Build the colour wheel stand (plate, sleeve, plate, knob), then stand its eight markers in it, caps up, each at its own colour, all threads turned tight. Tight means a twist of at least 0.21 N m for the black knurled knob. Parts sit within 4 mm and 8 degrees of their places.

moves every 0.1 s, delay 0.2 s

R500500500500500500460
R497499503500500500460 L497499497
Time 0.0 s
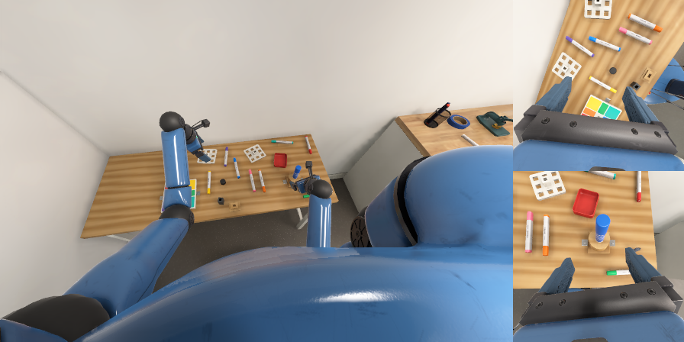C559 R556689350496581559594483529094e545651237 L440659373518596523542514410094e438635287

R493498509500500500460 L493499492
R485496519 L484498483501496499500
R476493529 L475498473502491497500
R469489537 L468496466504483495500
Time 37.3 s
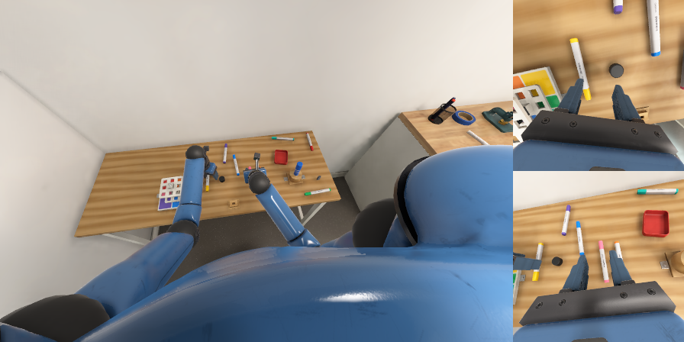C559 R495682361486571569598500520040e551654257 L444703365501600505596500473054e445638283

L511510503499501500500
hold
L501501500
hold
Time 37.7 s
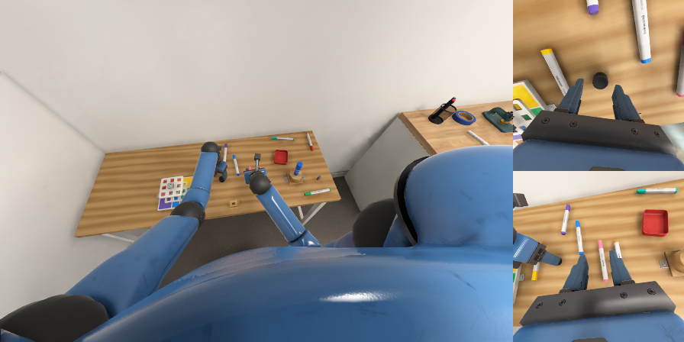C559 R495682361486571569598500520040e551654257 L451709367500600499595500470054e448633289

hold
L500507500
L500514500
L500516500
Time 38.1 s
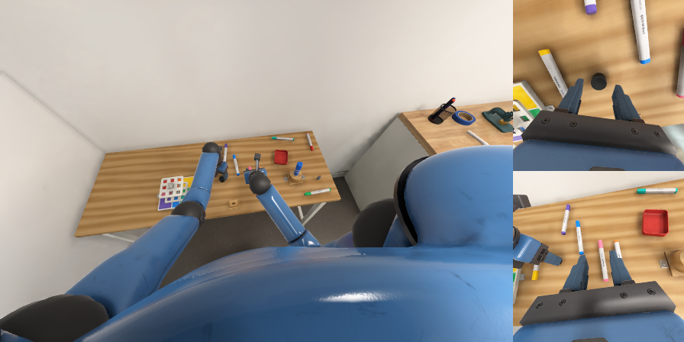C559 R495682361486571569598500520040e551654257 L451710367500600500595500470054e448633289

L500516500
L500512500
L500507500
hold
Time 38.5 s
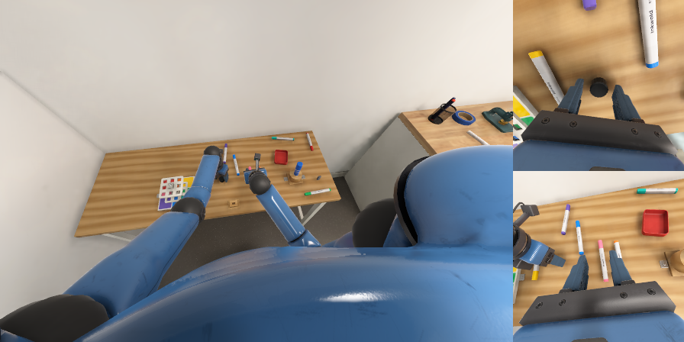C559 R495682361486571569598500520040e551654257 L451716367500600500595500470054e448631292

hold
L500500500500500500460
L500500500500500500460
L500499500500500500460
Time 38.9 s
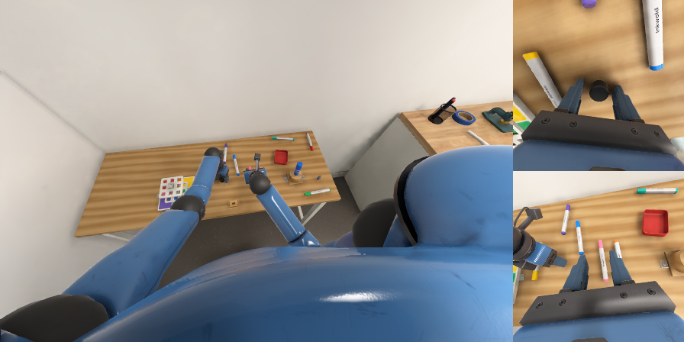C559 R495682361486571569598500520040e551654257 L451718367500600500595500470054e448630293

L500499500500500500460
L500500500500500500463
hold
hold
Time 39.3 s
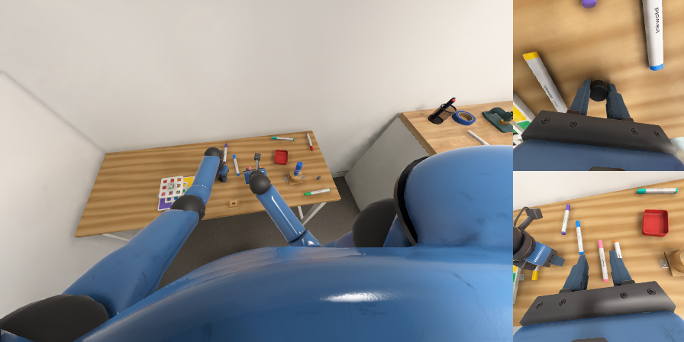C559 R495682361486571569598500520040e551654257 L451718367500600500595500470031e448630293

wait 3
L500494499
L497486499
L486478495500498500500
L474471490500495500500
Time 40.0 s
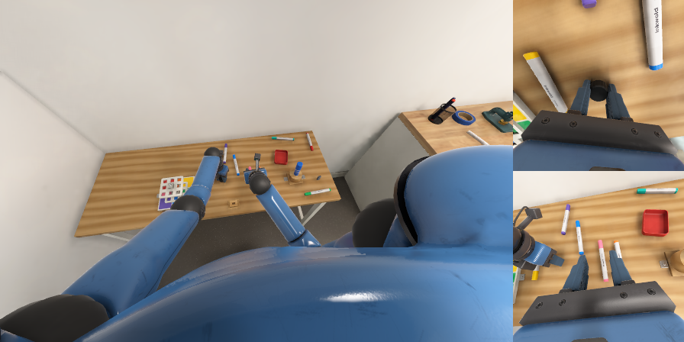C559 R495682361486571569598500520040e551654257 L451717367500600500595500470031e448631292

L464470486500491500500
L456472484500488500500
L453474483500487500500
L452476483499486500500
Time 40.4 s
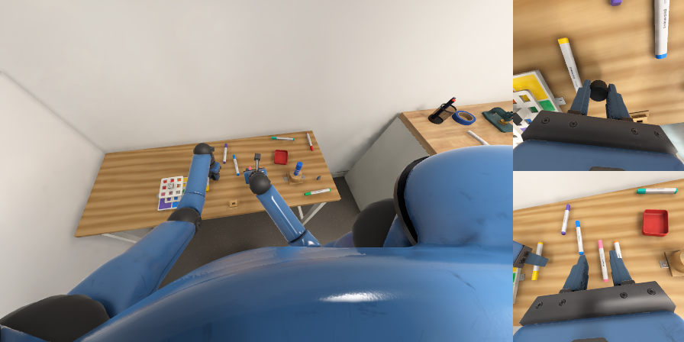C559 R495682361486571569598500520040e551654257 L438704363500600501598500480031e441639282

L451478483499486500500
L451479483499486500500
L452481482499486500500
L453483483500488501500
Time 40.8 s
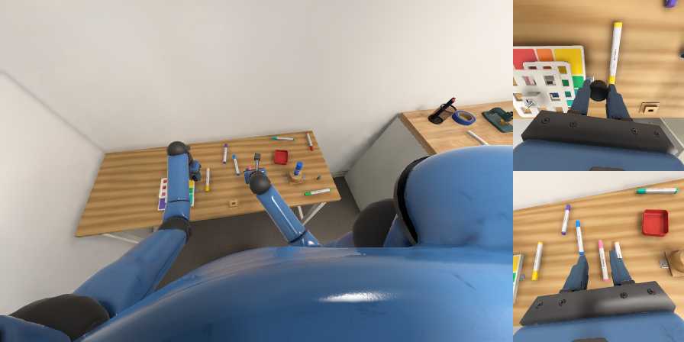C559 R495682361486571569598500520040e551654257 L417693355501600501600499501031e433641277

L458488485500492501500
L466493488500496500500
L478498493500498500500
L487501496
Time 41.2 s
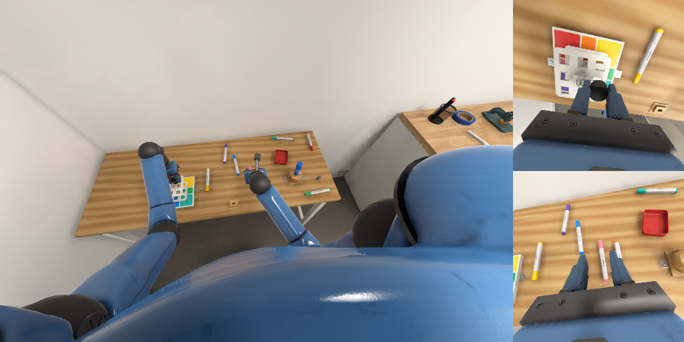C559 R495682361486571569598500520040e551654257 L397687348500600501599500516031e427641275

L494501497
L498500499
L500500500
hold
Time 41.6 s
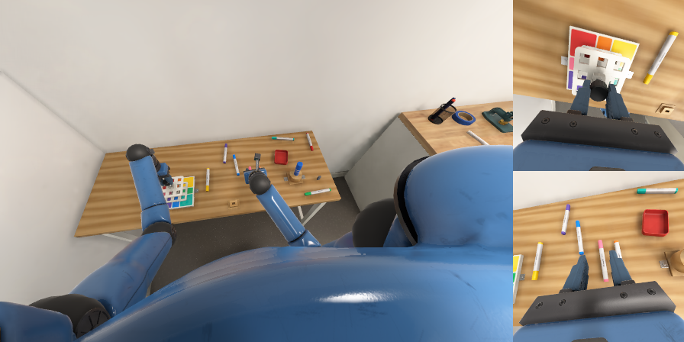C559 R495682361486571569598500520040e551654257 L392687346500600501598500518031e425641274

hold
L500503500
L500506501
L500507501
L500507500
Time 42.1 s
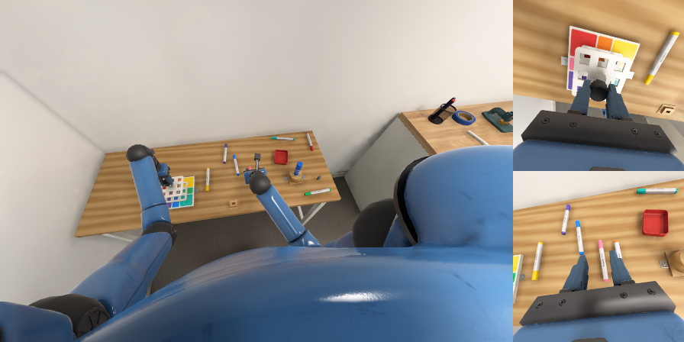C559 R495682361486571569598500520040e551654257 L392689346500600500598500517031e425641274

L501506500
L500506499
hold
L500507499
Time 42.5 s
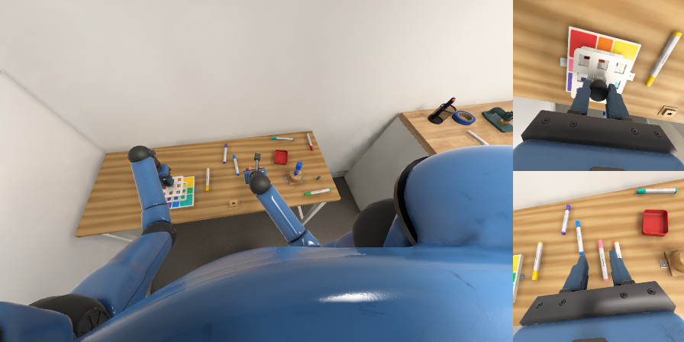C559 R495682361486571569598500520040e551654258 L391690347500600501598500517031e425641275

L501507499499500500500
hold
L500506499
L500502499
L500498499
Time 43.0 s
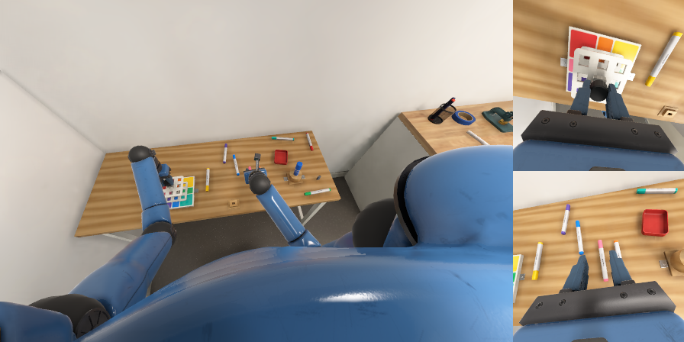C559 R495682361486571569598500520040e551654258 L391690347500600501598500517031e425640275

L501494500
L501491500
L500493499
hold
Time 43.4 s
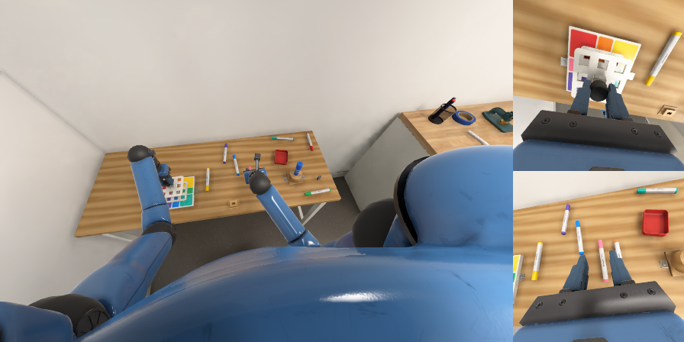C559 R495682361486571569598500520040e551654257 L392688346500600500598500517031e425640274

L500499500
hold
hold
L500503500
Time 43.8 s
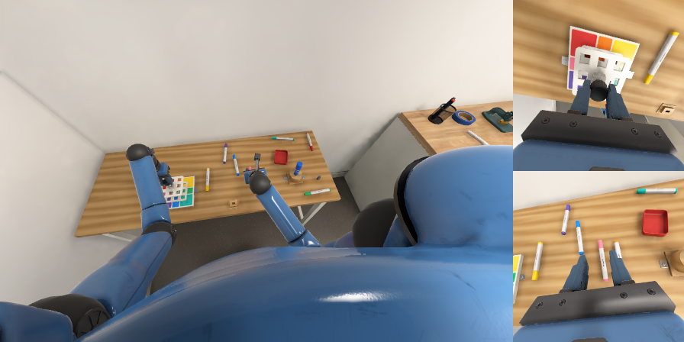C559 R495682361486571569598500520040e551654257 L392687347500600500598500517031e425640275

L501506500
L501507500
L500507500
L500506500
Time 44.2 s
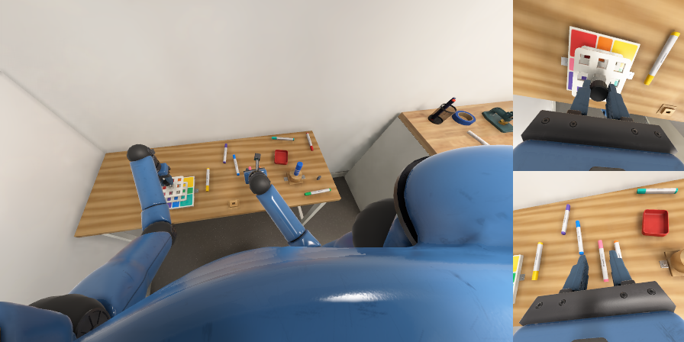C559 R495682361486571569598500520040e551654257 L392689347500600500598500517031e425640274

L500505500
L500503500
hold
hold
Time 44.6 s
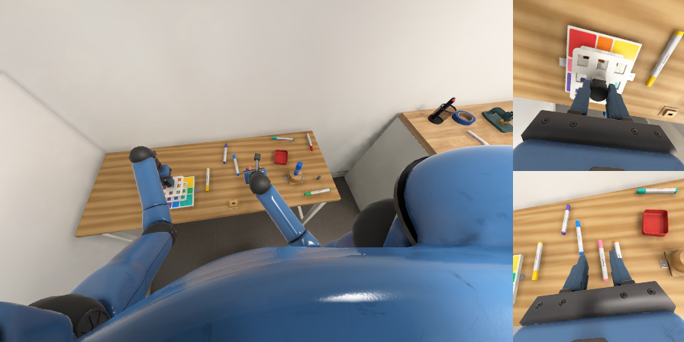C559 R495682361486571569598500520040e551654257 L392691347500600500598500517031e425641274

L500499500500523500500
L500500500500546500500
L500500500500553500500
L500500500501553500500
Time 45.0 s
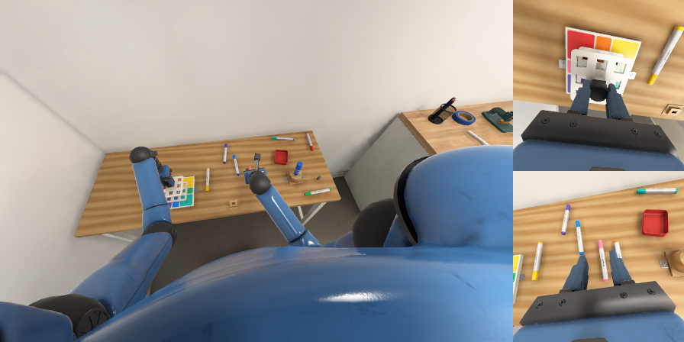C559 R495682361486571569598500520040e551654257 L392691347500600500600500493031e425641274

L501500500501554500500
L500500499500554500500
L500499499500554500500
L500499499500554500500
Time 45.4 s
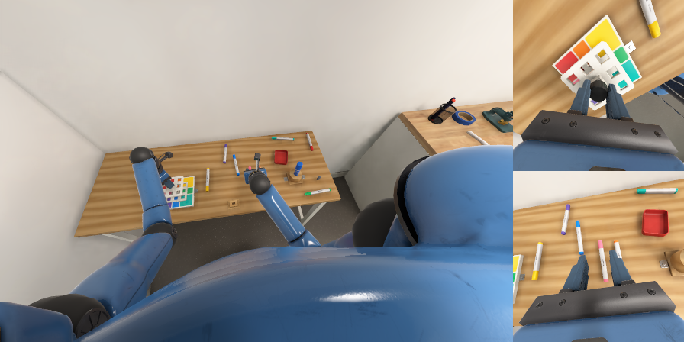C559 R495682361486571569598500520040e551654257 L392692346500600501562500422031e426641274

L500499499500554500500
L500499499500554500500
L500499499500553500500
L500499499500554500500
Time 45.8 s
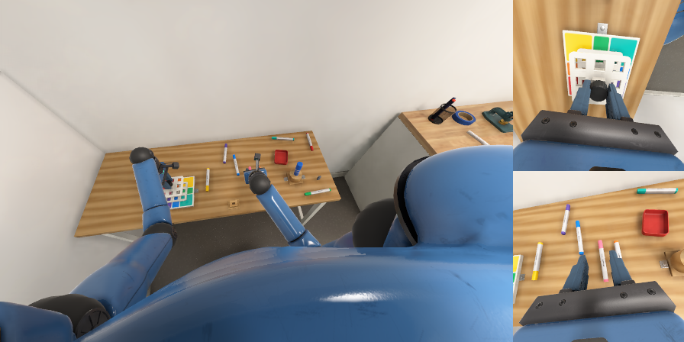C559 R495682361486571569598500520040e551654257 L392692346500600500485500401031e425641274

L500499499500554500500
L500499499500554500500
L499499499500554500500
L499499499500554500500
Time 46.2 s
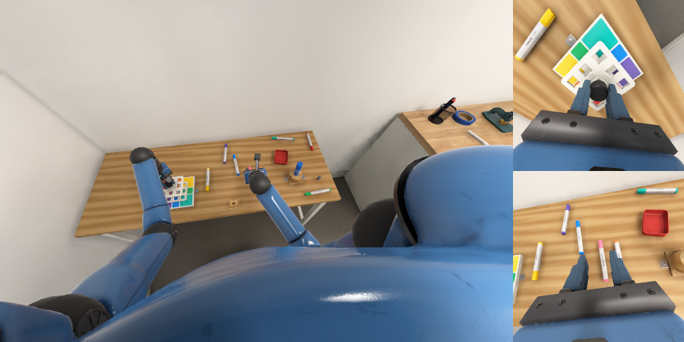C559 R495682361486571569598500520040e551654257 L392692346500600500417500445031e426641274

L499499499500553500500
L499499500500553500500
L499499500500554500500
L499499500500554500500
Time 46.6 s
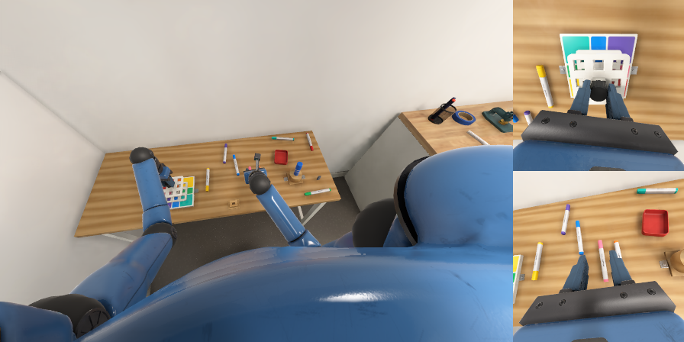C559 R495682361486571569598500520040e551654257 L392692346500600500401500513031e425641274

L499499500500554500500
L499499500500554500500
L499499500500554500500
L499499500500554500500
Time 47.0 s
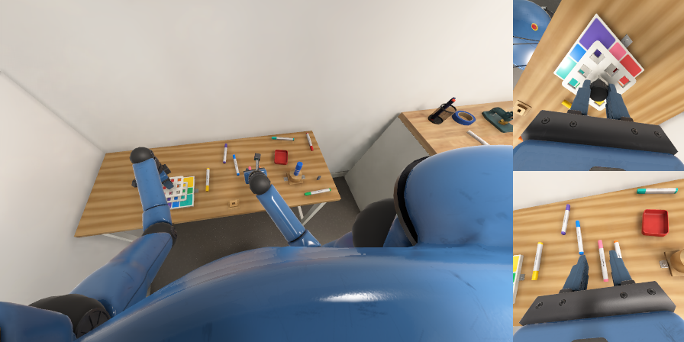C559 R495682361486571569598500520040e551654257 L392692346500600500452500588031e425641274

L499499500500554500500
L499499500500554500500
L499499500500553500500
L500499500500549500500
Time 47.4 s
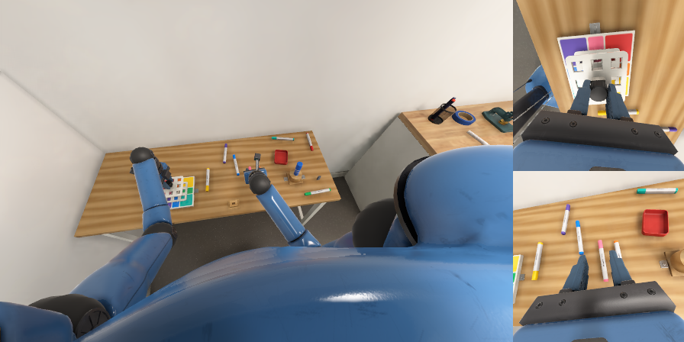C559 R495682361486571569598500520040e551654257 L392692346499600500532500595031e425641274

L500499500500531500500
L499499500500511500500
hold
hold
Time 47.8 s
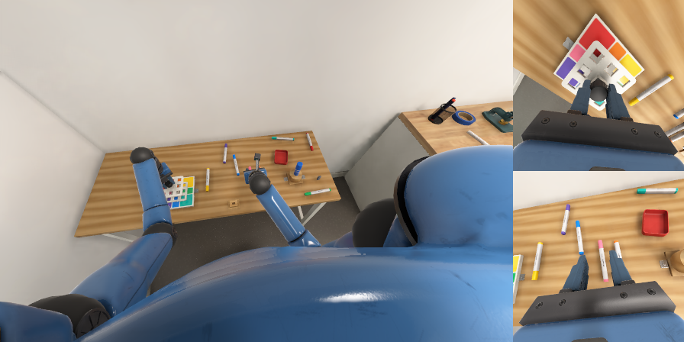C559 R495682361486571569598500520040e551654257 L392692346500600500579500561031e426641274

L499499500500500500510
L499499500500500500508
hold
hold
hold
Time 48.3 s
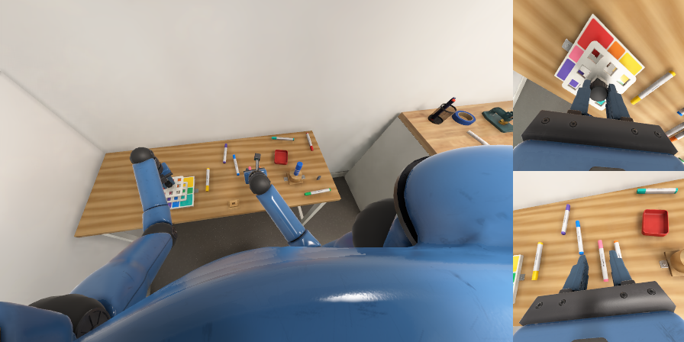C559 R495682361486571569598500520040e551654257 L392692346500600500580500561031e425641274

hold
L501500500500496500500
L501499500500477500500
L500499500500456500500
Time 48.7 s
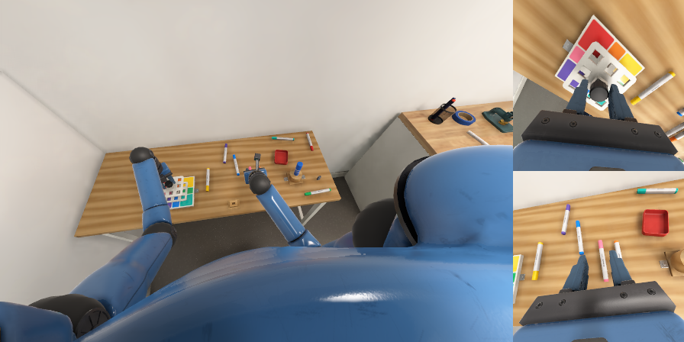C559 R495682361486571569598500520040e551654257 L392692347500600500578500563039e426641274

L500500500500448500500
L500500499500446500500
L500500499500446500500
L500500500500446500500
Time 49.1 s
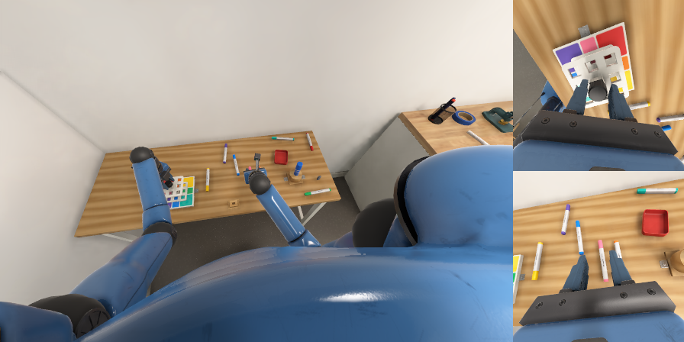C559 R495682361486571569598500520040e551654257 L392692347499600500515500599039e425641274

L500500500500447500500
L501499500500447500500
L501499499500446499500
L500500499500446500500
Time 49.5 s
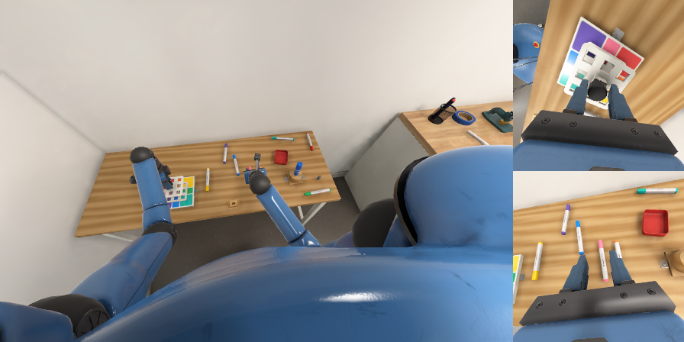C559 R495682361486571569598500520040e551654257 L392692347499600500446500584039e425641274

L500500500500446500500
L500500500500446500500
L500500500500447500500
L500499500500447500500
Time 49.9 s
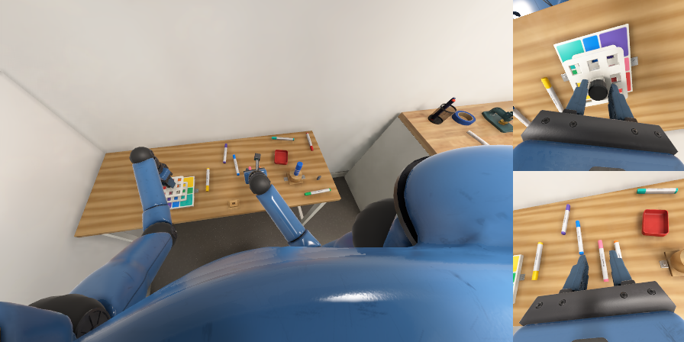C559 R495682361486571569598500520040e551654257 L392692346500600500400500507039e425641274

L500499500500446500500
L500500500500446500500
L500500500500446500500
L500499500500446500500
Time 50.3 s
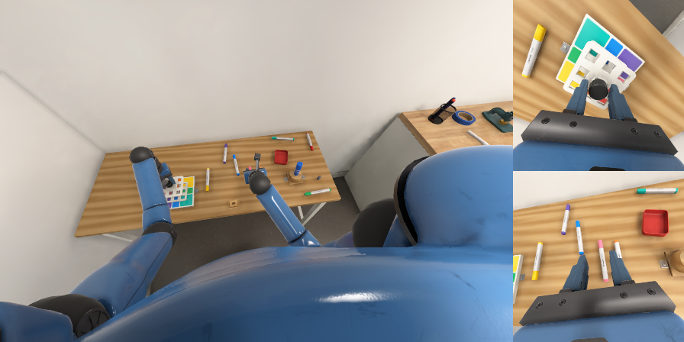C559 R495682361486571569598500520040e551654257 L392692346500600500427500431039e425641274

L501499499500447500500
L501500499500446500500
L500500500500446500500
L500500500500446500500
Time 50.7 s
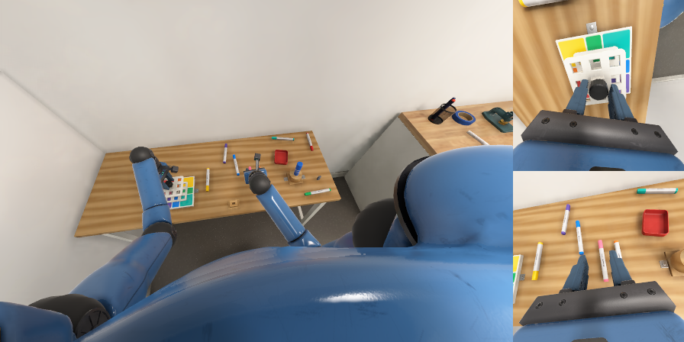C559 R495682361486571569598500520040e551654257 L392692346500600500491500400039e425641274

L500500500500446500500
L500500500500447500500
L500499500500447500500
L500499500500450500500
